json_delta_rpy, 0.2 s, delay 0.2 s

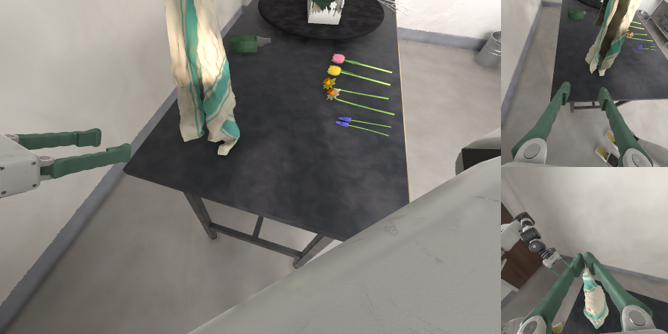R 601 -137 517, 29 89 -34, 95 -31 0, 2. L 521 88 201, 44 -63 -64, -82 -57 0, 60. Camera 189 -32 505, 49 -25 -84, -45 -89 0

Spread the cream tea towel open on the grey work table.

{"right": {"grip": 0.00}}
